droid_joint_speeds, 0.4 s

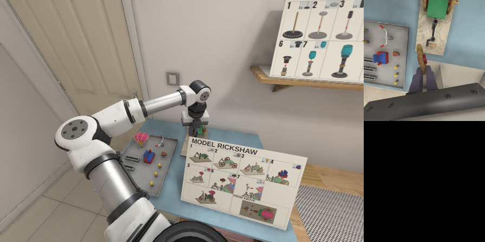R joints -62 105 78 114 77 95 -72, 685 30 220, 8 7 -99, 30 -95 -4, 9. Torso joints 662. Base. Head 9 38. Camera 255 13 626, 78 12 -62, 16 -99 0

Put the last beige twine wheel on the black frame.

[0.42, -0.24, 0.20, -0.24, 0.10, -0.07, 0.53, 1.00, -0.002, 0.000, 0.000, 0.000, 0.00, 0.00]
